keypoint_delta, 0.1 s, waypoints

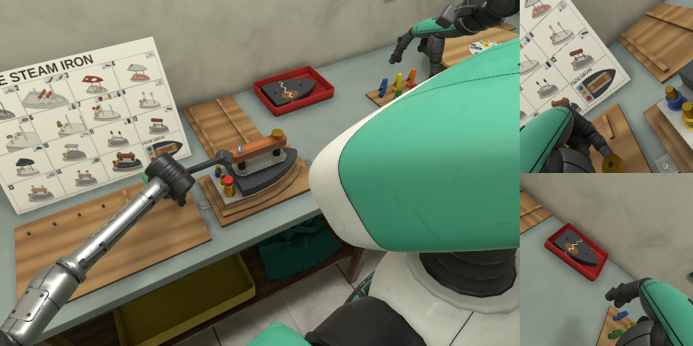R 322 413 652, 0 100 1, -45 -1 89, 96, tips 15 -12 123, 24 106 124, 6 106 125, -10 40 66, -21 39 59. L -191 604 474, -3 100 5, 47 6 -88, 8, tips 15 -30 124, 15 -64 125, 7 -43 64, -9 -41 57, -21 -40 52. Base. Camera 655, -1 75 67, 100 2 0

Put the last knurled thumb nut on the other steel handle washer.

R500500500t501499500m500500500r500500500l500500500 L530435512497500509499501490t501484495i502514496m500499498r500500500l500498498 B500500500
